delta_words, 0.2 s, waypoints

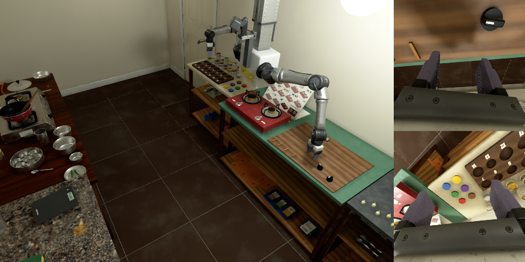R 109 1027 2449, 0 100 0, -7 0 100, 94. L 769 1275 1313, 0 100 0, 26 0 -96, 60. Base. Camera 2165, -1 63 78, 100 1 0

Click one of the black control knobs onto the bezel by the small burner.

R away 1 tipaway 0 L away 1 open 1 B490552500
